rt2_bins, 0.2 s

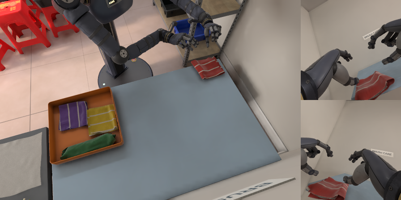R 531 162 114, 93 16 -34, 37 -21 91, 58, tips 15 10 124, 24 83 126, 6 83 126, -10 40 66, -21 39 60. L 583 260 106, 64 -65 -41, -37 21 -91, 68, tips 15 -5 124, 24 -88 125, 7 -89 126, -10 -41 65, -22 -39 60. Base. Camera 857 -493 847, -33 31 -89, 73 69 -3

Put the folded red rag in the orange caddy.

0 128 133 127 128 125 129 103 128 128 128 128 128 128 128 128 128 128 128 128 128 128 128 129 133 127 127 125 129 74 128 128 128 128 128 128 128 128 128 128 128 128 128 128 128 128 128 128
